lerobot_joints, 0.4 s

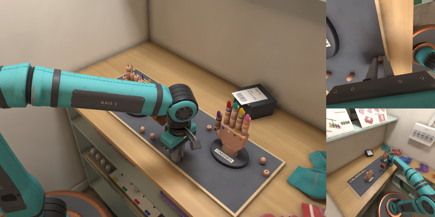R joints 15 -10 117 0 73 -123, 524 -124 888, 0 0 -100, -95 -31 0, 16. Camera 225 -632 1604, 33 68 -66, 90 -44 0
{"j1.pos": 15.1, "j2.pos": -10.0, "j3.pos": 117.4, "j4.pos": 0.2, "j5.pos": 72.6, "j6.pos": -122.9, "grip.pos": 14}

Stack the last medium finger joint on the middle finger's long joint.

{"j1.pos": 10.9, "j2.pos": -11.9, "j3.pos": 112.7, "j4.pos": 0.2, "j5.pos": 79.3, "j6.pos": -118.7, "grip.pos": 0}
